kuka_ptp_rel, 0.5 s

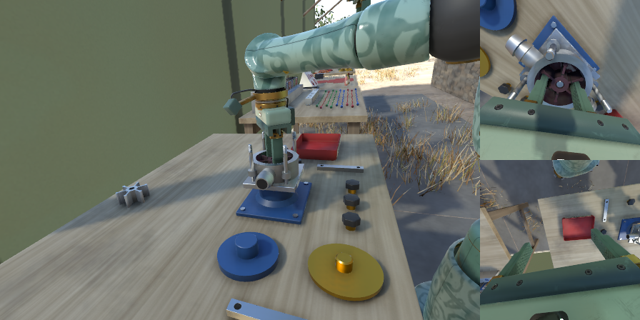R joints 134 53 -97 112 -107 128 -165, 399 -244 369, 0 0 -100, 0 100 0, 110. L joints 87 21 -84 58 -132 105 29, 613 176 100, 0 0 -100, 42 -91 0, 42. Torso joints 322. Base. Camera 517 686 309, 30 -88 -36, -95 -28 -11

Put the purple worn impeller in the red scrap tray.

R: PTP_REL {A1 0.10, A2 0.12, A3 0.10, A4 0.27, A5 0.05, A6 0.06, A7 0.15}
L: PTP_REL {A1 1.35, A2 0.52, A3 -0.18, A4 1.03, A5 0.30, A6 1.39, A7 -0.12}
L: GRIP(1.1)
